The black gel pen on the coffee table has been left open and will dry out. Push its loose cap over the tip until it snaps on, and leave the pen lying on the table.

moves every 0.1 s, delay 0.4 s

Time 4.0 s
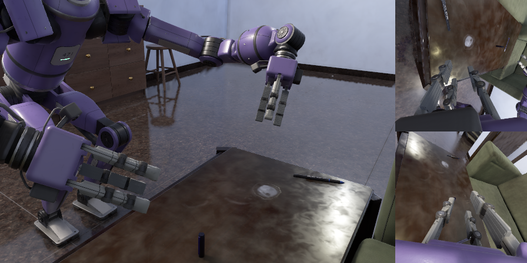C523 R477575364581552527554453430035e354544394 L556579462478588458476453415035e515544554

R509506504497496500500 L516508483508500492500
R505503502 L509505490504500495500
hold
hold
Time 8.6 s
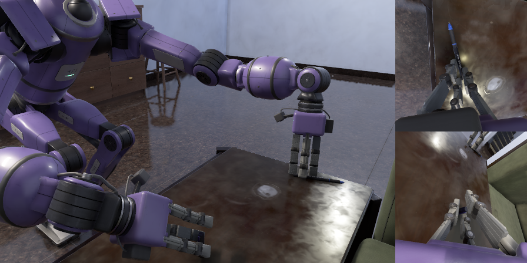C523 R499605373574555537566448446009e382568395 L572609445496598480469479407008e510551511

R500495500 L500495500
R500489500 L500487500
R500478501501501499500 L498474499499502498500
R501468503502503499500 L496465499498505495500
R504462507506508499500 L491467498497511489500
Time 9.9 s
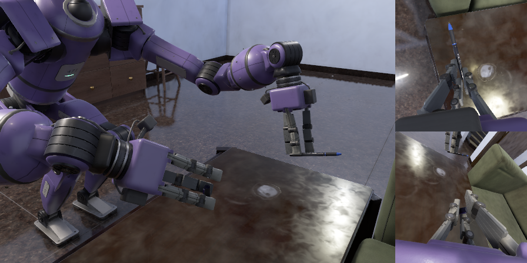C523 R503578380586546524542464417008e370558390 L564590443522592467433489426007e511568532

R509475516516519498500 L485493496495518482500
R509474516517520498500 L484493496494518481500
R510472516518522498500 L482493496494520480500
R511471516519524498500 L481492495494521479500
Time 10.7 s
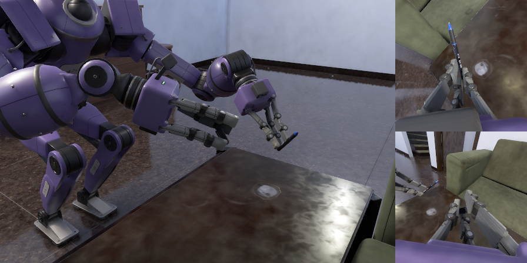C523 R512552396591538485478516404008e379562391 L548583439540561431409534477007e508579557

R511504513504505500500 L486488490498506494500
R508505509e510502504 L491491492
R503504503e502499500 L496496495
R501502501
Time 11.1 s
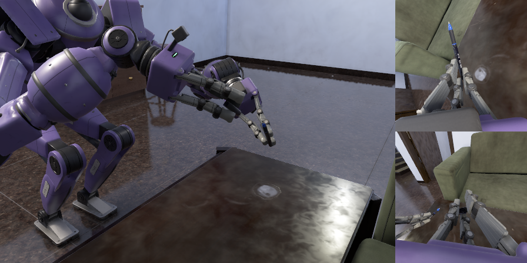C523 R517546403587540471456534417008e397567397 L539578435535546419416554494005e507579564

hold
R500500500
hold
hold
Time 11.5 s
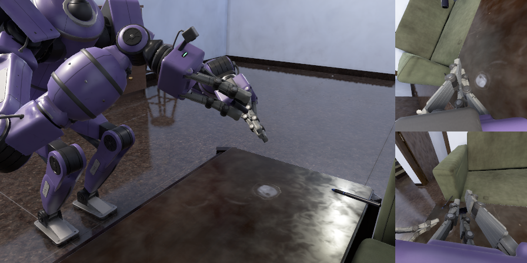C523 R519547406586540470455534417008e400568398 L537575433535545418417555495000e507579562

hold
hold
hold
hold
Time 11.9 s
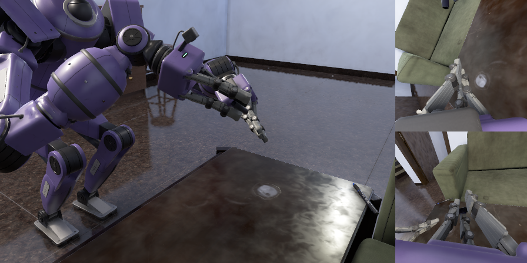C523 R519547406586540470455534417008e399568398 L537575433535545418417555495000e507579562

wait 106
L506501501500499502540
L514503501499498504540
L526506502499495507540
L536509503498493510540
L545511503497492513540
L551513504497491515540
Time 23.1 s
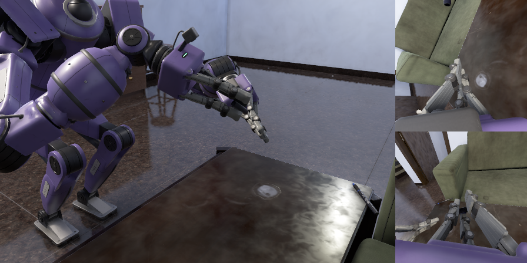C523 R519547406586540470455534417008e400568398 L541576434534546418415552493000e507579562

L552513504498491515540
L552512504498491515535
L552512504498490515500
L552513504497490515500
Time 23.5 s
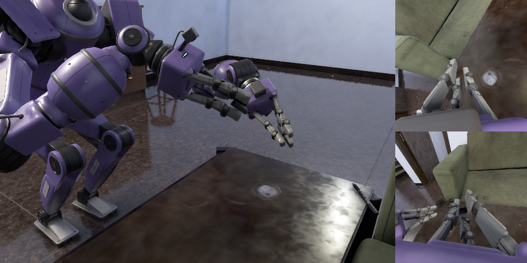C523 R519547406586540470455534417008e400567398 L558581435535550420408536482030e509577559

L549515501497491513500
L544517496498492511500
L533518491499494508500
L522517487500496504500
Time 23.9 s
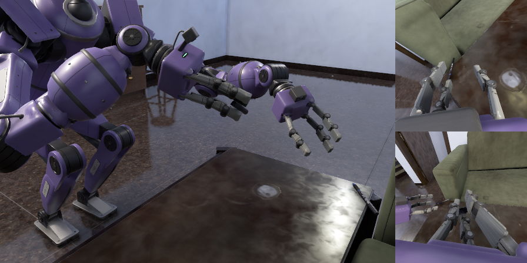C523 R519547406586540470455534417008e400567398 L584587436533555423406510467065e512573549

L514518484
L509518482501499500500
L506515484
L504511488
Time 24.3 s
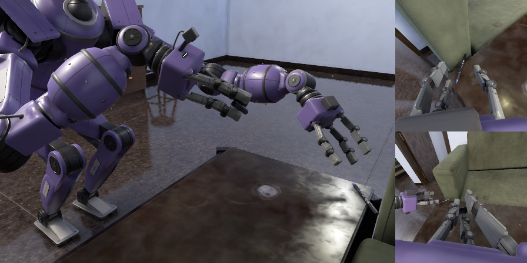C523 R519547406586540470455534417008e400567398 L596593433532557424408500461065e513566534

L502506494
hold
hold
hold
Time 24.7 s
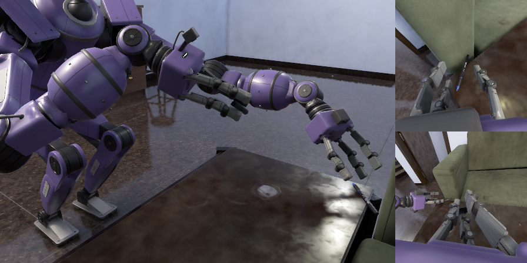C523 R519547406586540470455534417008e400568398 L599600426532557425408500460065e511562523

hold
R500500500 L500500500
hold
hold
L500501500
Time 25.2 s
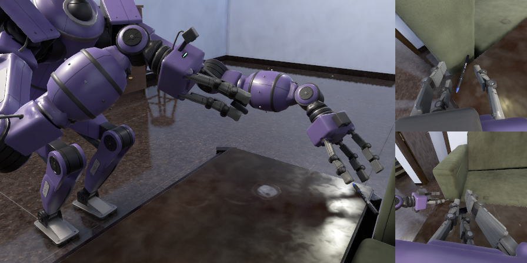C523 R519547406586540470455534417008e399568398 L599600426533558425408500460065e511561522

L500503500
L500505500
L500506500
L499506500499501500500
L499505500
L499504500500500500500
L497503500
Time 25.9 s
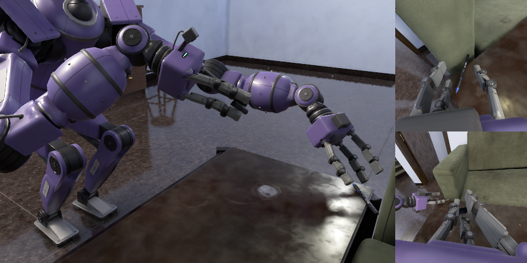C523 R519547406586540470455534417008e399568398 L600602426533558425408500460065e511561521

L495502501501500500500
L495501501501500501500
L494500500501500501500
L494500500
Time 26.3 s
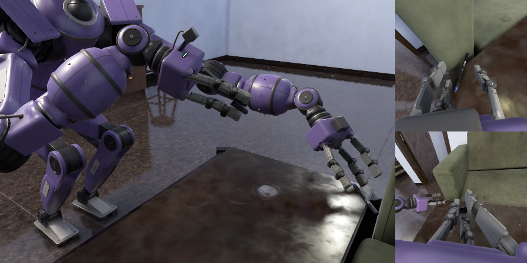C523 R519547406586540470455534417008e399568398 L599604426532557424408500461065e510563522

L494500500501500500500
L494500499502500501500
L495500499
L495500499501500501500
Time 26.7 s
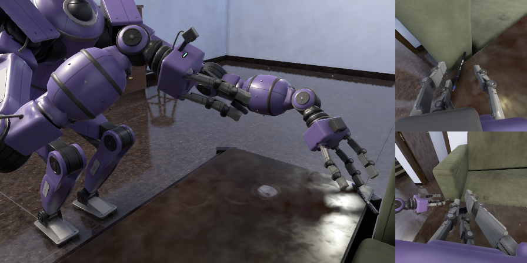C523 R519547406587540470455534417008e399568398 L596604426532558425408500461065e510565524

L494501500
L494500499502500500500
L495500499502500501500
L495500499
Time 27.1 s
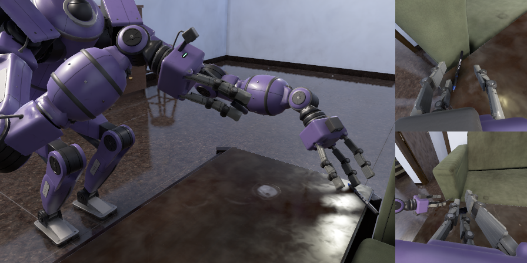C523 R519547406586540470455534417008e399568398 L594604426532560427408500460065e510566526

L495500499501500501500
L495500499
L494500498502501501500
L495501499
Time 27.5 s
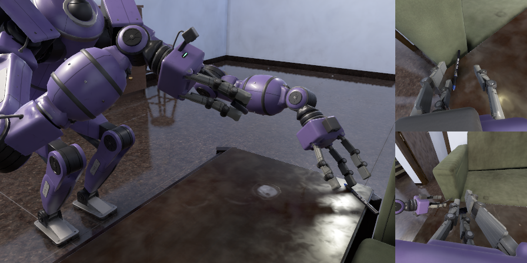C523 R519547406586540470455534417008e399568398 L591604425531562428408500460065e510567527

L495500498502500500500
L495501498
L495500498501500501500
L495500499502500501500
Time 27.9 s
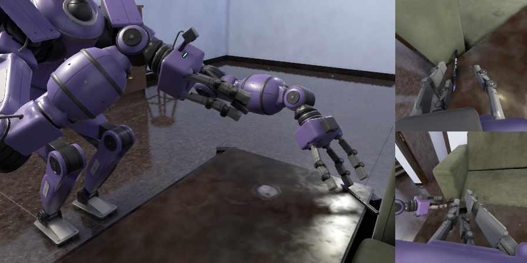C523 R519547406587540470455534417008e399568398 L589604425530564429408500461065e510568527

L496500499
hold
L500501500
hold
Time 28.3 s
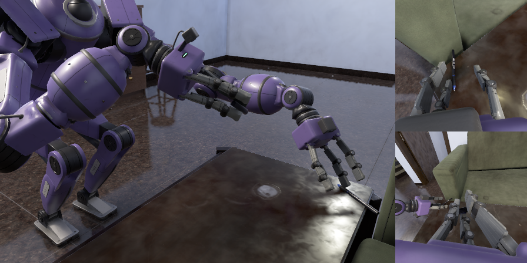C523 R519547406586540470455534417008e399568398 L587604424530566431408500461065e510568527

hold
hold
hold
hold
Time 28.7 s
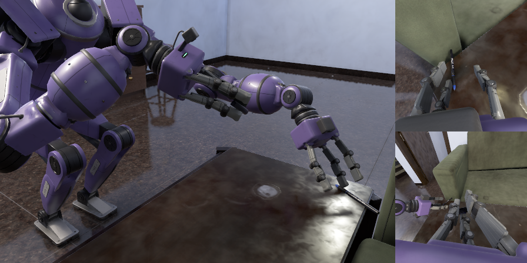C523 R519547406586540470455534417008e399568398 L587604424530567431408500461065e510568527

L498500498501498501500
L496500496502495502500
L493500493503492502500
L492500491503490502500
L491500489503489502500
L492500489504489502500
L493500490503490502500
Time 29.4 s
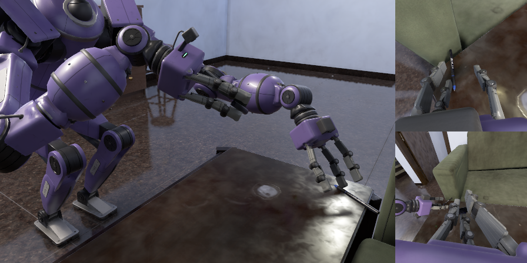C523 R519547406586540470455534417008e399568398 L585604423532569434410500456065e509568526

L495500492503492502500
L498496495502495501500
L499490498500497501500
L501483501499497501500
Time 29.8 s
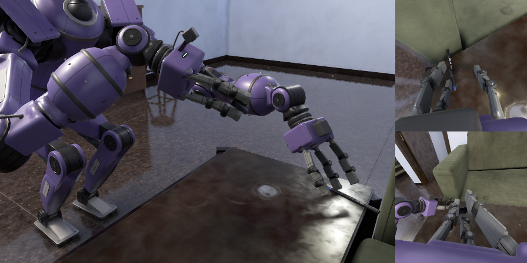C523 R519547406586540470455534417008e400568398 L581605418540573445420499441065e508567520

L504477503498495503460
L504483503495488508460
L504493502491481512460
L504502502489475515500
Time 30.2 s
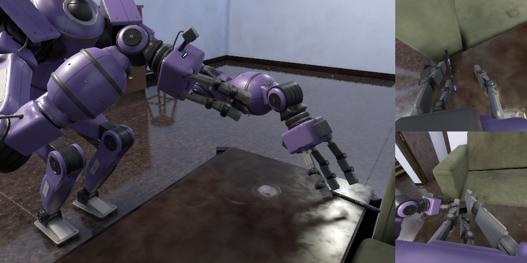C523 R519547406587540470455534417008e399568398 L581602417542574448423499436065e508565518

L504503503488471517460
L504502503487469517460
L504501502486469518470e497497491
L505502502486469518500
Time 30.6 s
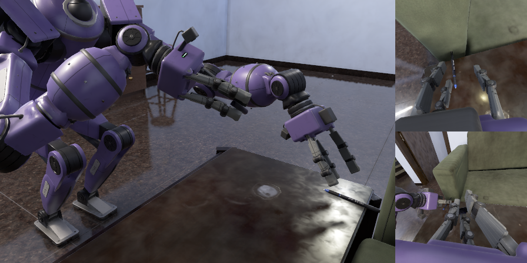C523 R519547406586540470455534417008e399568398 L583596418543576451445479419048e507564516

L504502502487469518500
L503503503487470518500
L505502503487471517500
L504502502489474515500
